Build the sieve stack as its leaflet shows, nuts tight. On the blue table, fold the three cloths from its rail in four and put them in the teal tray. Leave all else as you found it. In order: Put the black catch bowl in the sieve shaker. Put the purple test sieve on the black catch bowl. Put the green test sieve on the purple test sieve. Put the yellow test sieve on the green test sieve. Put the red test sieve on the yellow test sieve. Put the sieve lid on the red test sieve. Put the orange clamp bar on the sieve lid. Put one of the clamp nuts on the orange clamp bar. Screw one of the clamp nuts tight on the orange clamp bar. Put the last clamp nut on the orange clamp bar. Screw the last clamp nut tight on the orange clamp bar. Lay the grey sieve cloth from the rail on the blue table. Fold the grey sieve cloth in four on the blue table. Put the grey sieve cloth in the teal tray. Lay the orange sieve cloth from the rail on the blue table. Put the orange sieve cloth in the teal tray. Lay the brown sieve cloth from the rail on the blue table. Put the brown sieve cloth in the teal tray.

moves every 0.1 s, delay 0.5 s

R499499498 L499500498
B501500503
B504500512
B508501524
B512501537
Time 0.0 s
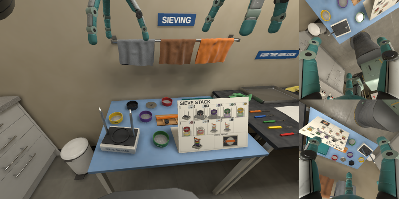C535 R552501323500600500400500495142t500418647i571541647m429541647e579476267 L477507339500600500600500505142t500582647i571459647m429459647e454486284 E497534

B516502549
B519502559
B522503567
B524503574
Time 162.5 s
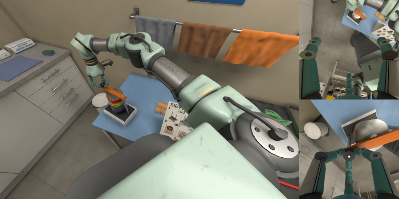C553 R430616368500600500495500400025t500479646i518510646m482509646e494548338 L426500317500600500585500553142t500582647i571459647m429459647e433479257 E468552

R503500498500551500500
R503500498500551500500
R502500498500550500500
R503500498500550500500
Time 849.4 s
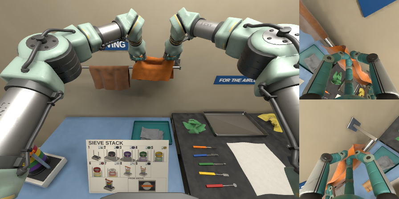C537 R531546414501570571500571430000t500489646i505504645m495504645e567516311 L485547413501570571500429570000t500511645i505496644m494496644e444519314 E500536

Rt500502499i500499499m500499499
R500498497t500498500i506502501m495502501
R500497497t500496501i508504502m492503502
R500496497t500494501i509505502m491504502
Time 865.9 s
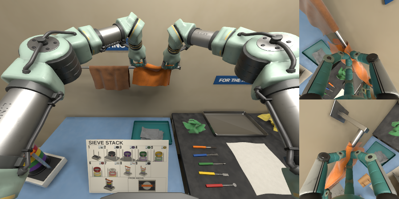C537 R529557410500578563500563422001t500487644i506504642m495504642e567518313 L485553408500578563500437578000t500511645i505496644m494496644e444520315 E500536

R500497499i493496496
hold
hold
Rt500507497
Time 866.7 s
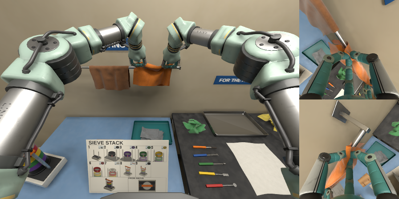C537 R529556410500578563500563422001t500488644i506503643m495504643e567518313 L485553408500578563500437578000t500511645i505496644m494496644e444520314 E500536

hold
R500498497
R500498497
R500497496
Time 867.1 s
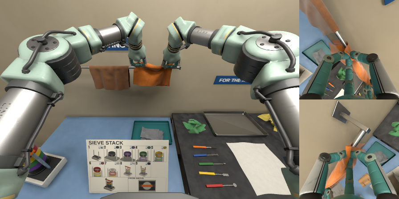C537 R529555410500578563500563422001t500488645i506503643m495504643e567518313 L485552408500578563500437578000t500511645i505496644m494496644e444520314 E500536

R500496495
R500495494t500507497
R500494494
R500494494m507494496
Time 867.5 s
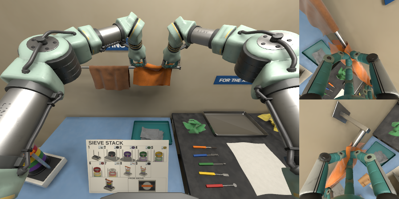C537 R529555409500578563500563422001t500488645i506503643m495504643e567518312 L485553408500578563500437578000t500511645i505496644m494496644e444520314 E500536

hold
Rt500508496i492495495m508494495
hold
hold
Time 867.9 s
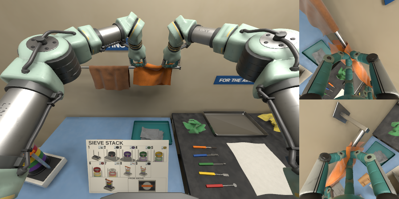C537 R529554408500577563500563423001t500488645i506503644m495504643e568517312 L485552408500578563500437578000t500511645i505496644m494496644e444520314 E500536

hold
hold
hold
hold
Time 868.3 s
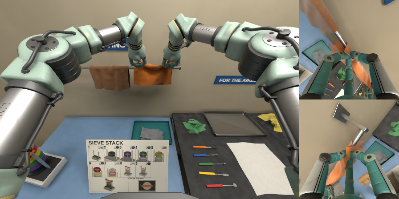C537 R529553408500577563500563423001t500488645i506503644m495504643e568516311 L485552408500578563500437578000t500511645i505496644m494496644e444520314 E500536

hold
hold
hold
hold
hold
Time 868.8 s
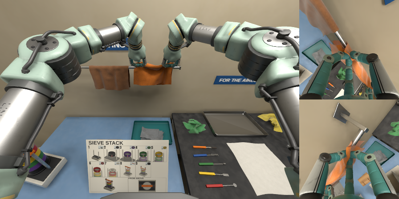C537 R529553408500578563500563422001t500488645i506503644m495504643e568516311 L485553408500578563500437578000t500511645i505496644m494496644e444520314 E500536

hold
hold
hold
R500496498t500509495i490495494m509493494 L499496498501500500500
R500493498501500500500t500510495m510493493 L499493498
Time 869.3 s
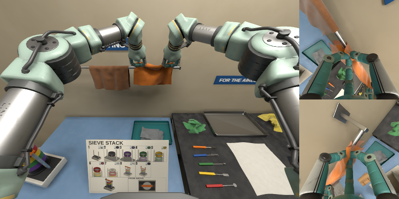C537 R529553408500578563500563422001t500488645i506503644m495504643e568516311 L485553408500578563500437578000t500511645i505496644m494496644e444520314 E500536

R500489498502500500500i489494493 L499489499502500500500
R500486498503500500500 L499487499503500500500
R501483499504500500500 L499484499504500500500
R502480499505500500500 L499481499505500500500
R502478500505500500500 L499479499505500500500
R502478500505500500500 L499479500506500500500
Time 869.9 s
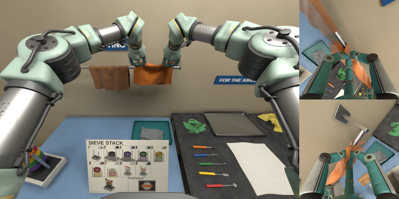C537 R529552408500577564500564423000t500488645i506503644m495504643e568515311 L485551408500577563500437577000t500511645i505496644m494496644e444519314 E500536

R501480500505500500500 L499481500505500500500
R500483499504500500500 L499484500504500500500
R500486499503500500500 L499487499503500500500
R501489498502500500500 L499490498503500500500
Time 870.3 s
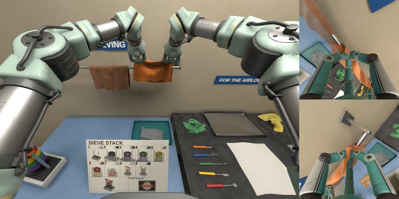C537 R530546408500574568500568426000t500488645i506503644m495504643e569513310 L485545409500574567500433574000t500511645i505496644m494496644e444517313 E500536

L499493498
R500496498
hold
hold
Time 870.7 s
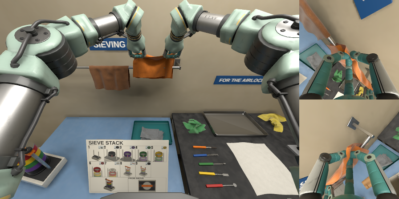C537 R530540409500570571500571430000t500488645i506503644m495504643e568511309 L485539410500570571500429570000t500511645i505496644m494496644e444515312 E500536

hold
hold
hold
R500499497
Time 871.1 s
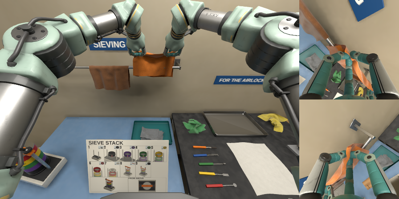C537 R530538409500570572500572430000t500488645i506503644m495504643e568511308 L485538410500569572500428569000t500511645i505496644m494496644e443514312 E500536

hold
hold
hold
R500494498 L500494497
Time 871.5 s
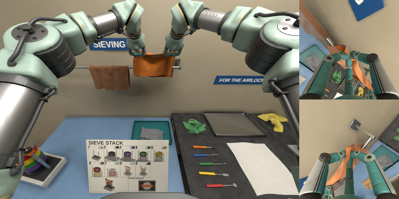C537 R530538409500570572500572430000t500488645i506503644m495504643e568511308 L485538410500569572500428569000t500511645i505496644m494496644e443514312 E500536

R500488497501500500500 L500488497
R499481496 L500481496
R499476494 L499476495501500500500
R499471493501500499500 L499471493
R500467491502500499500 L500467490502500500500
R500468489 L500468488
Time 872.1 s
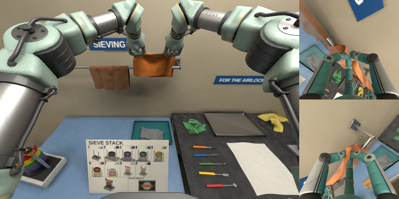C537 R530537409500570572500572430000t500488645i506503644m495504643e568510308 L485537410500569572500428569000t500511645i505496644m494496644e444514311 E500536

R499471487502500500500 L499471487
R499476486502500500500 L499477486501500500500
R500482485502500500500 L499482485
R500487483 L499488482501500500500
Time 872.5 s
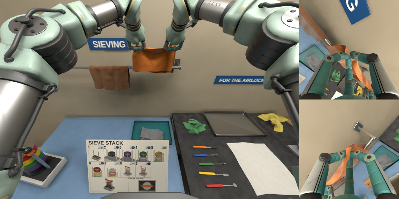C537 R530528408501569573500573431000t500488645i506503644m495504643e565507306 L485528408500569573500427569000t500511645i505496644m494496644e447510309 E500536

R500491480 L499491480501500500500
R500493476 L499493476
R500495473 L499494473
R500495472e514489487 L499495472
